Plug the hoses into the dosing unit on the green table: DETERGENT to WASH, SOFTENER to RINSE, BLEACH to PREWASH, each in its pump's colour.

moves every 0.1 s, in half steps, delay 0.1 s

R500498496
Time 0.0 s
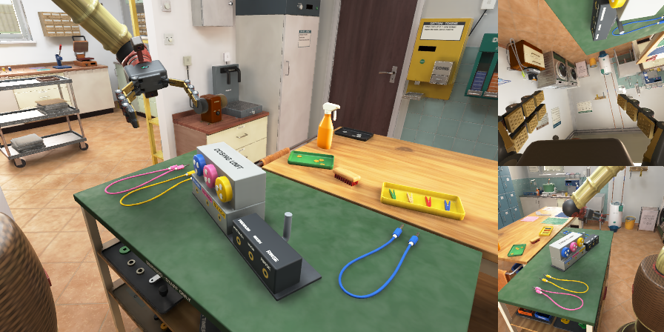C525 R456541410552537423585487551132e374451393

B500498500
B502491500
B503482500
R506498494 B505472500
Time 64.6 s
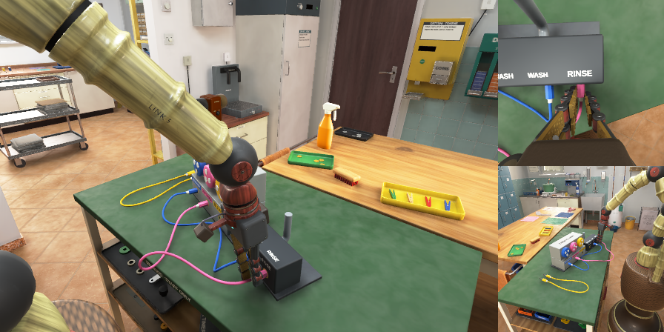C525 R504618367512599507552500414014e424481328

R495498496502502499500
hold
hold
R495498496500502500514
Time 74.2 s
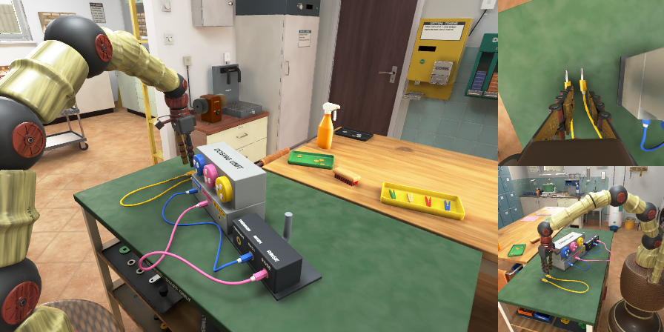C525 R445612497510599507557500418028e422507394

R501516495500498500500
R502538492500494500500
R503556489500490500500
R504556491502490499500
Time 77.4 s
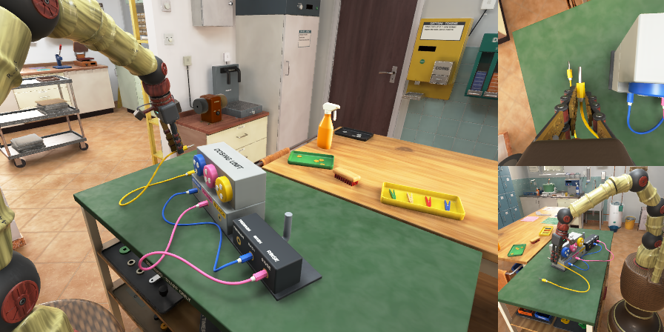C525 R437586480512593536558523422014e415486361

R476396421548510502500
R478398416549512504500
R478400413544512507500
R480408407533514508500
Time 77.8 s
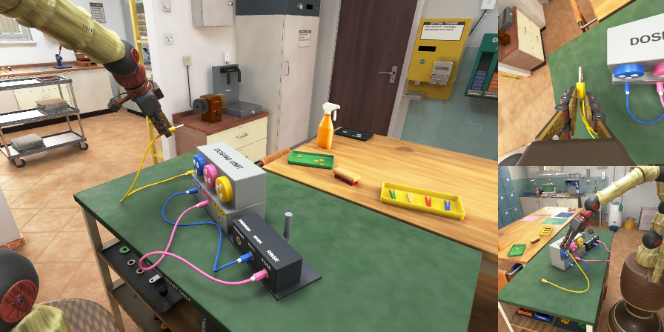C525 R433568465514578561551547428014e410479325

R485412404521514511500
R490422397509514511500
R494434389502512511500
R505460380495514508500
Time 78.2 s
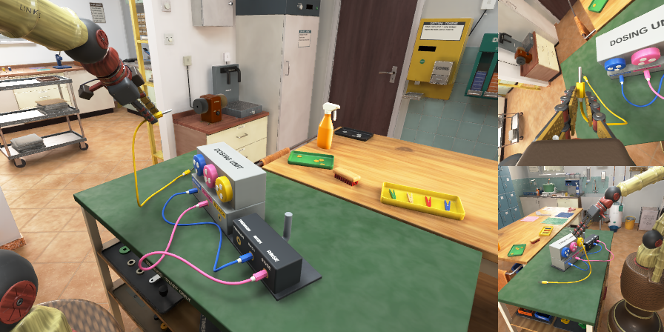C525 R431553445515572567541558429014e405481297

R517488376490514503500
R530530387479512501500
R541564401468510501500
R548592425454506502500
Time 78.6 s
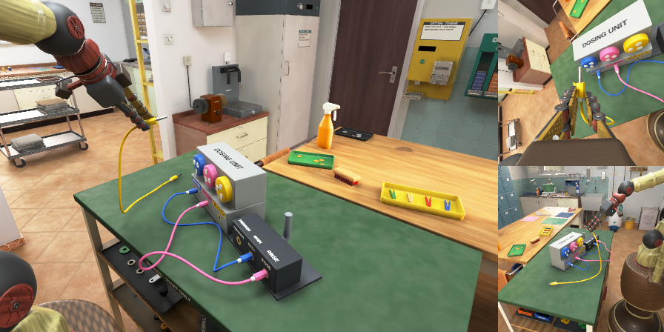C525 R436557422518579558534550420014e400486282

R552606443447504501500
R555616460444498503500
R554620470446494504500
R554620477455488506500
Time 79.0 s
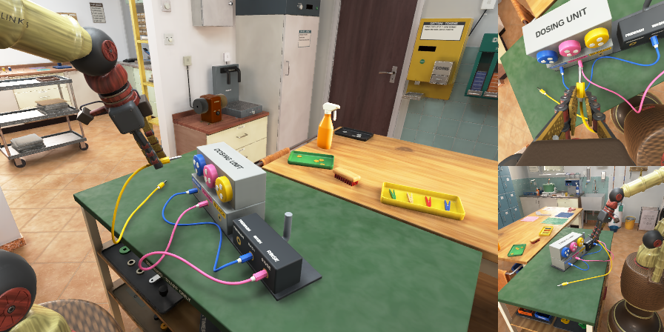C525 R446579413516595527534520408014e402480301

R552620481464484505500
R549620485474482504500
R544618488482482501500
R535604493488482500500
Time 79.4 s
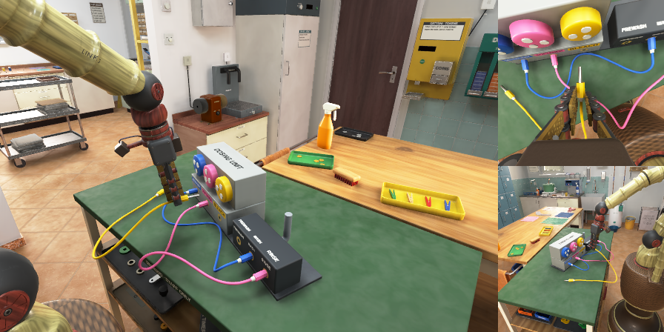C525 R456604411510599509544503410014e410480324

R528584497493486500500
R521558499498490497500
R512538500501496497500
R503516498
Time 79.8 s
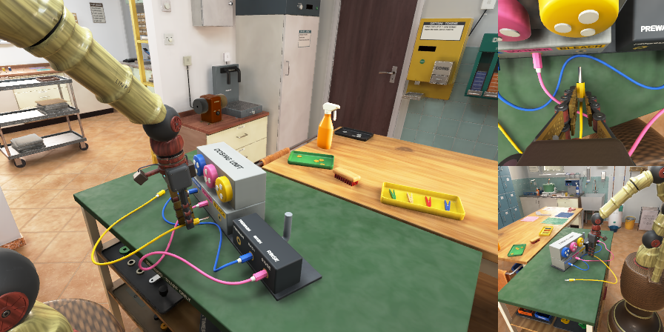C525 R460618411511599506551500414014e416482334

Re516480530
R502496499
hold
hold
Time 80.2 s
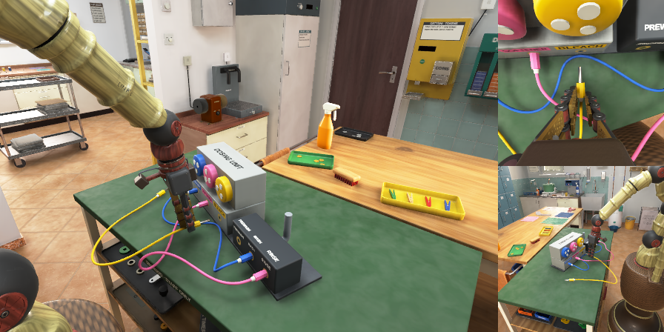C525 R461619411511599506551500414014e416482335

hold
R506496499
R513496499
R519496500502500499500
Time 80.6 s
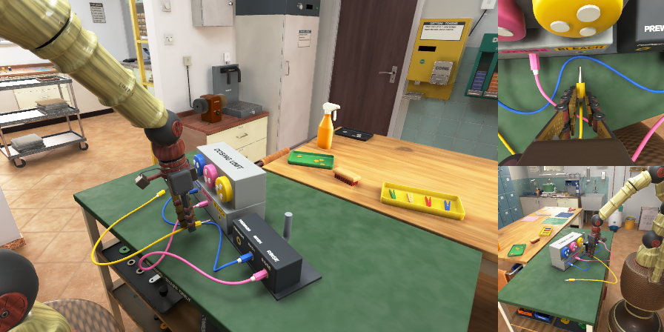C525 R462619411511599506551500414014e417482336

R520496502501500497500
R520496507
R521496508
R520498509502500499500
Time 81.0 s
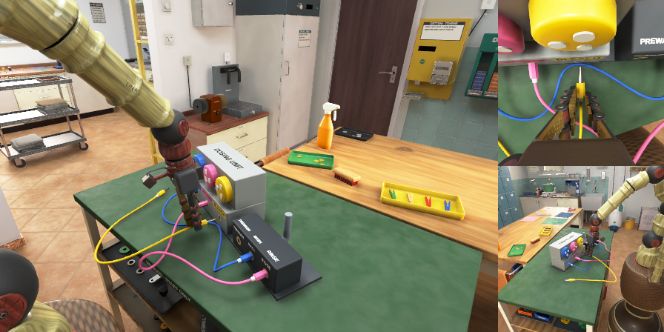C525 R466618413512599506551500414014e418482338

R517496509
R509496504
hold
hold
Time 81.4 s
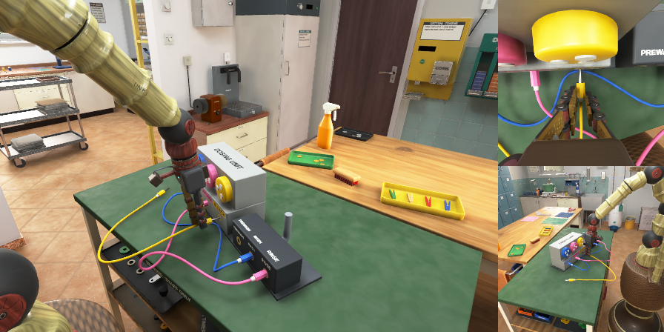C525 R468619414512599507551500414014e420483339

hold
R511496503
R521496508
R525496511501500497500
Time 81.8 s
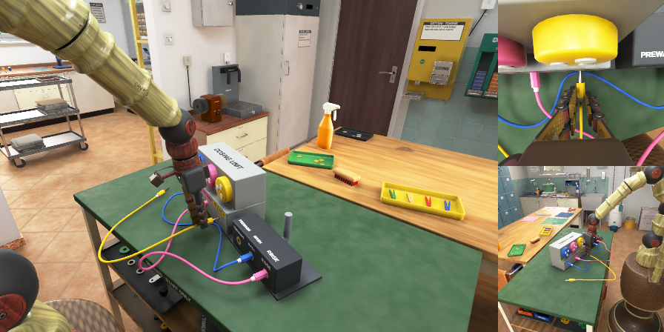C525 R470619415512599507551500414014e421483340

R522494510
R522494510
R522494510
R525494511
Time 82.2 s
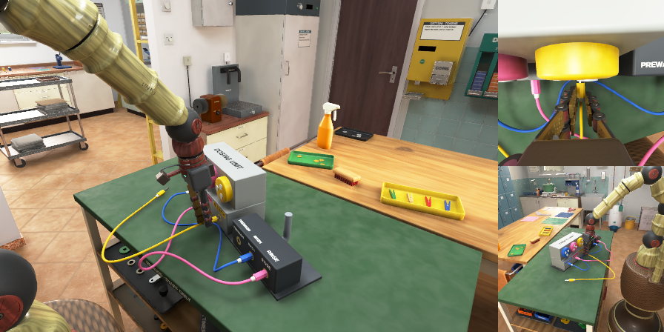C525 R472618417511599506552500414014e423483343

R522494510
R519494508503502493500
R517494506
hold
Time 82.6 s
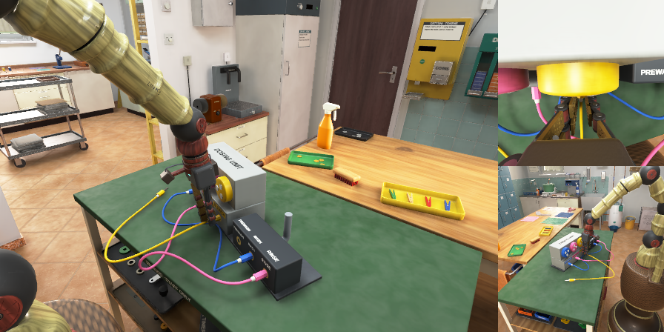C525 R474619418511599506552499414014e423484344

hold
R506494499502502496500
R497496495
R496496493
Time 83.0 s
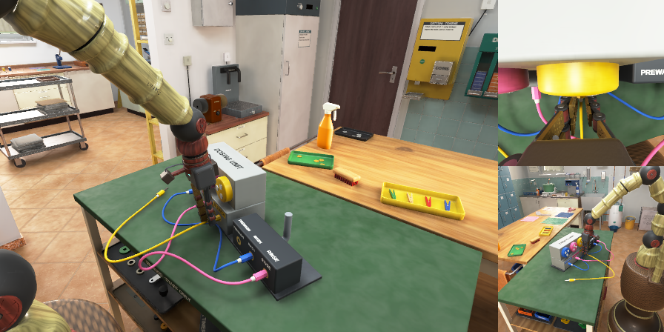C525 R474619418511599507552500415014e423484343

R496496493502502499500
hold
hold
hold
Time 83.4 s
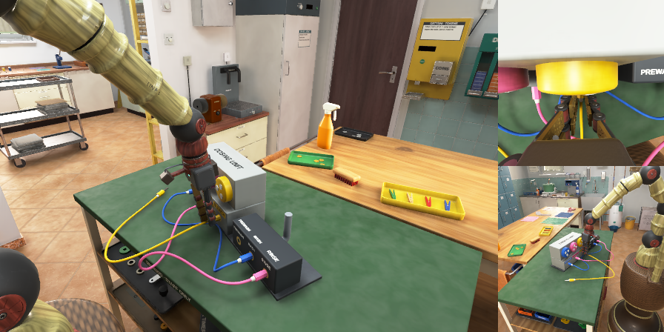C525 R474619418511599507552500414014e423483343

R498496497500500500500
hold
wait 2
R498496497500500500514
R497496495
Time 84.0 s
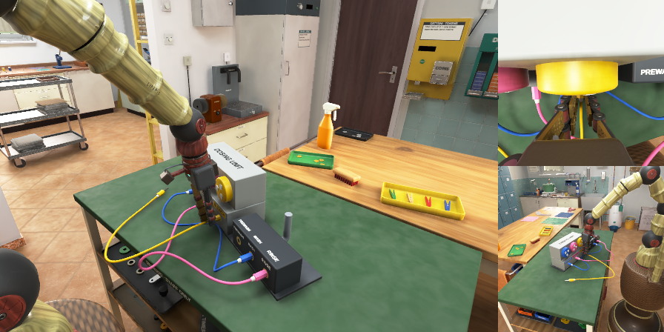C525 R474619418511599507552500414014e423483343

R494496494500502500500
hold
hold
hold
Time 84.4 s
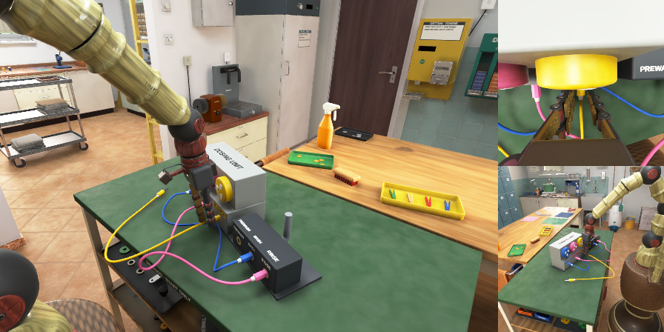C525 R473618417511599507551500414028e422483342

R495488496
R483466494502496499500
R461438500505490497500
R439416518514482492500
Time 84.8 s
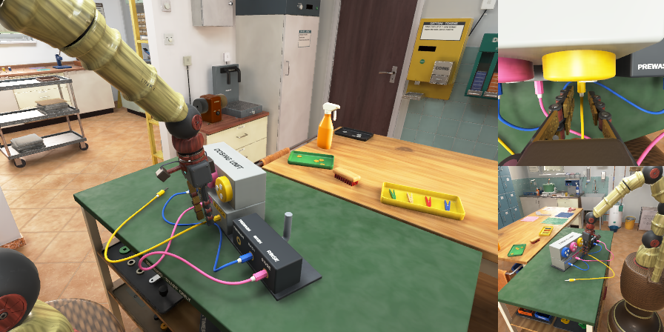C525 R469613417512599509554501416028e418481337

R422412537523474488500
R415426557533468485500
R413446573533464485500
R412466587523462491500
